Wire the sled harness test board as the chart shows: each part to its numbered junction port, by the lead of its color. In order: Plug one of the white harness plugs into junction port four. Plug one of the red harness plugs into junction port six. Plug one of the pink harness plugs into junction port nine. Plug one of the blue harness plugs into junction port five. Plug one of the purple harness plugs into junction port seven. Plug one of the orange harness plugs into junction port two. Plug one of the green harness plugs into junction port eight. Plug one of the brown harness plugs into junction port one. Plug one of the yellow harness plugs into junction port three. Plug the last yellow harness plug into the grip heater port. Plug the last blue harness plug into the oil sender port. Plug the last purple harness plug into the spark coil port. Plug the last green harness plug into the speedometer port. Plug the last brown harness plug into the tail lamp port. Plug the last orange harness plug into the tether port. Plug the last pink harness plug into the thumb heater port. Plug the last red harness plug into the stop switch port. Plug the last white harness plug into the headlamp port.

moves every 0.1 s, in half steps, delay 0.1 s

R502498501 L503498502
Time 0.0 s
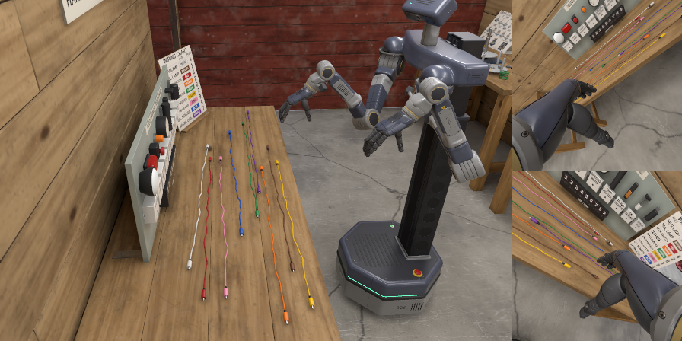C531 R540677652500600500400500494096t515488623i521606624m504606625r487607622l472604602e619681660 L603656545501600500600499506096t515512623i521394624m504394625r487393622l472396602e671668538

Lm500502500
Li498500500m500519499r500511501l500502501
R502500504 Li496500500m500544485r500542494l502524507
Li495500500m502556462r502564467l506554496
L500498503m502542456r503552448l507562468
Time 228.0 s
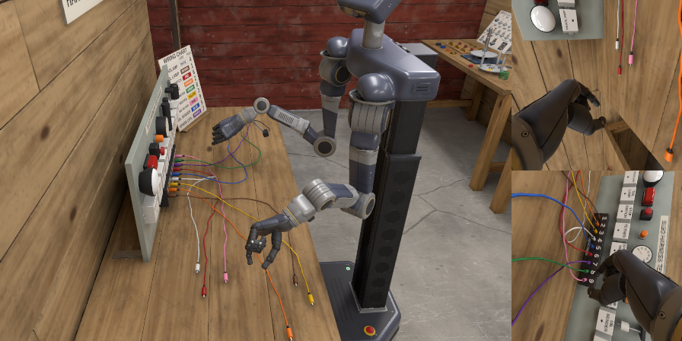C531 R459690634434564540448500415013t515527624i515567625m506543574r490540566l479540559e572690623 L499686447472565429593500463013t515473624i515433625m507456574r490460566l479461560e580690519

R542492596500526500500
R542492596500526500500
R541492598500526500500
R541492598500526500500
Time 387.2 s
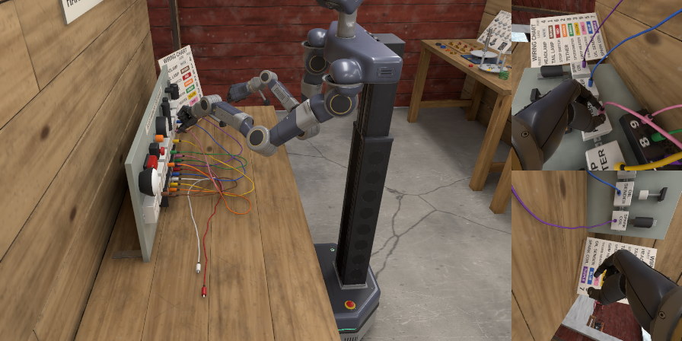C531 R470686724464564567412501452013t515527625i515566625m506544574r490541566l479540559e554690656 L417684643428569492511499401004t516468624i517441626m507455563r490457556l478458551e504657563

Lt500503500i500497500
hold
Lt499500500i499496500m500501504r500501502l500501501
Lm500501506r500500504l501502505
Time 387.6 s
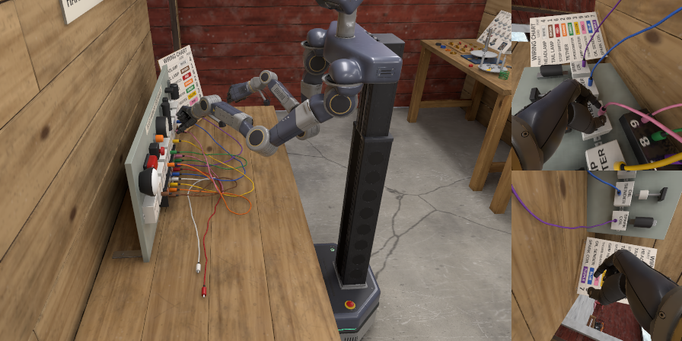C531 R470686724464564567412501452013t515527625i515566625m506544574r490541566l479540559e554690656 L417684643428569492511499401008t516471624i517438626m507456563r490457556l478458551e504657563

Li498498500m499500507r500501504l500502503
Lm499500503r500503505l501502506
Lm500500502r500503504
Li500501499m500500502r500502504l501501504
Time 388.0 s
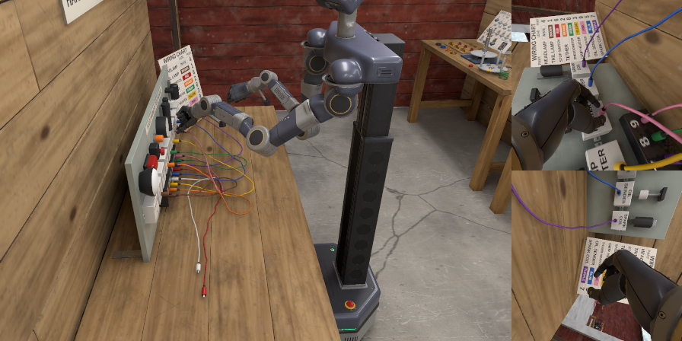C531 R470686724464564567412501452013t515527625i515566625m506544574r490541566l479540559e554690656 L417685643428569492511499401009t516470624i515436626m506456569r490460562l479461557e504657563

L504500498
L510504497500504507500m500500502r500500502
L515508493501508513500m500500502l500500501
L510506492500506510500m500500502r500499501
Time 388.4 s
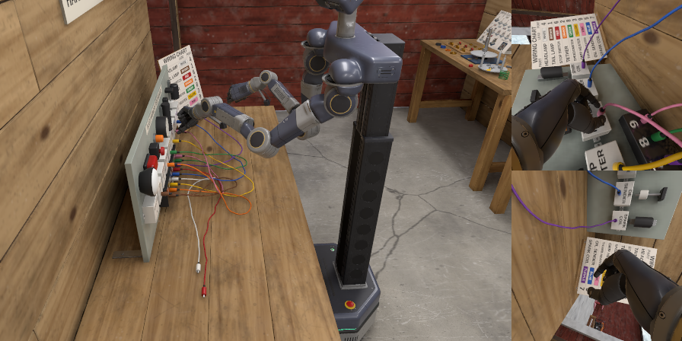C531 R470686724464564567412501452013t515527625i515566625m506544574r490541566l479540559e554690656 L418686643425566494508500400008t515470624i515437625m507456572r490460565l479461559e506660561

L505502496m500500502
hold
Lt500496500i500503500
Lt499495500i500504500
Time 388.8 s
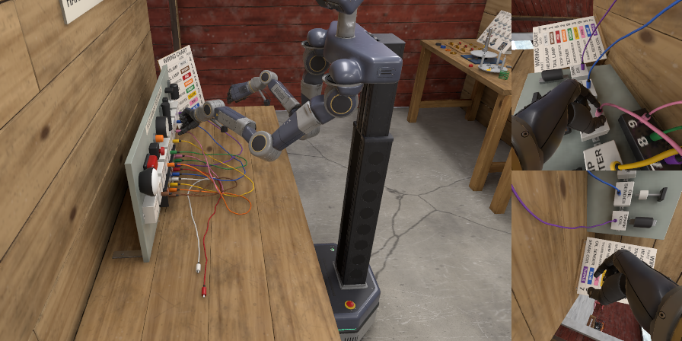C531 R470686724464564567412501452013t515527625i515566625m506544574r490541566l479540559e554690656 L418686643424564495507500400007t515469624i515437625m507457574r490460566l479461560e506661560

hold
Lt499500500i501504500
Li501504500
Lt501493498i501505499
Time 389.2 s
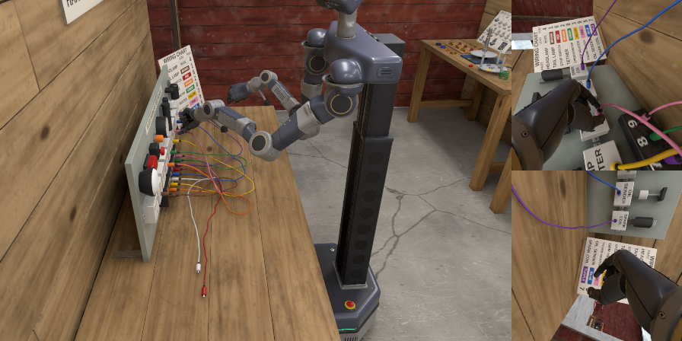C531 R470686724464564567412501452013t515527625i515566625m506544574r490541566l479540559e554690656 L418686643424564495507500400004t515468625i516441626m507456574r490460566l479461560e506661560

L501498498t502482494i502512495m500500498r500500498l500499498
Lt503474490i503520491m500500497r500500497l501500497
Lt503474490i504522490m500500497l501500497
L500496500m500500497r500500497l501499497
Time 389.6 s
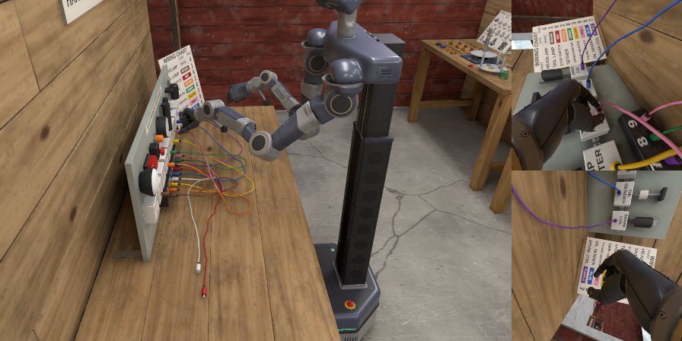C531 R470686724464564567412501452013t515527625i515566625m506544574r490541566l479540559e554690656 L418686643424564494507500400000t515464624i516442625m507456571r490460563l479461557e506661560

L498494499m500500497r500500497l501500497
L493494495m500500497l500500498
L489496495m500500497r500500497l500500498
hold
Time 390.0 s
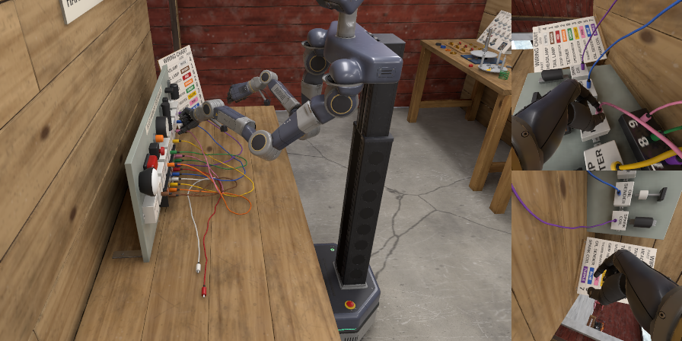C531 R470686724464564567412501452013t515527625i515566625m506544574r490541566l479540559e554690656 L418686643424565495507500400000t517464624i516442625m507456568r491460560l479461554e506660561

L492496494t501476490m500500497r500499497l500499498
hold
Lt500476490i504522490m500500497l500499498
Lt500472488i505526487m500499498r499499499
